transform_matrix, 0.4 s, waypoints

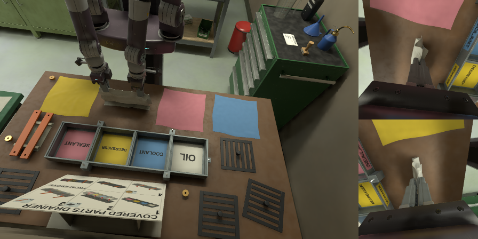R 356 -86 125, 1 0 -100, -100 0 -1, 9. L 361 83 125, 1 0 -100, 100 0 1, 3. Base. Camera 916 264 812, -53 2 -85, -9 99 8
right matrix: 0.003 -1.000 0.010 0.356 -1.000 -0.003 0.003 -0.086 -0.003 -0.010 -1.000 0.125; gripper: 0.009
left matrix: -0.004 1.000 0.008 0.361 1.000 0.004 -0.005 0.083 -0.005 0.008 -1.000 0.125; gripper: 0.003
base: 0.000 0.000 0.000

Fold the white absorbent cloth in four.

right matrix: 0.000 -1.000 0.004 0.330 -1.000 0.000 0.003 -0.086 -0.003 -0.004 -1.000 0.140; gripper: 0.005
left matrix: -0.005 1.000 0.003 0.334 1.000 0.005 -0.003 0.084 -0.003 0.003 -1.000 0.140; gripper: 0.000
base: 0.000 0.000 -0.001
